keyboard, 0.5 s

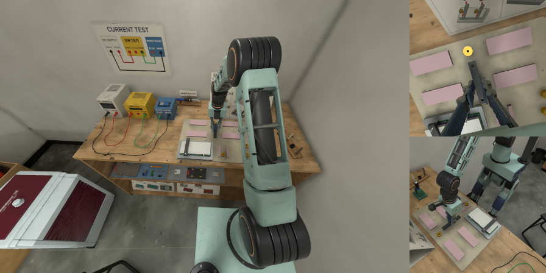R 67 635 578, 0 100 1, 100 0 -6, 19. Base. Camera 690, 0 78 63, 100 0 0

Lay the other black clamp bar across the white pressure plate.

> a42 r39 s85 x9
